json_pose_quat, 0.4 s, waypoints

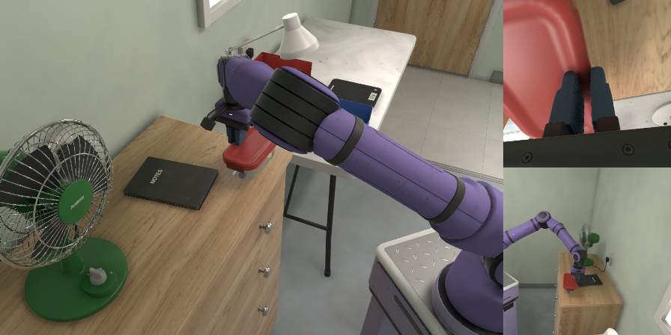R 554 -647 1058, 0 1 -100, 65 -76 -1, 11. Camera 839 245 1756, -26 -71 -65, -94 34 0
{"arm": {"position": [0.554, -0.647, 1.058], "rotation": [0.006, -0.939, -0.345, -0.004], "gripper": 0.011}}

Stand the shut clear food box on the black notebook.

{"arm": {"position": [0.622, -0.665, 1.066], "rotation": [0.002, -0.991, -0.134, -0.002], "gripper": 0.000}}
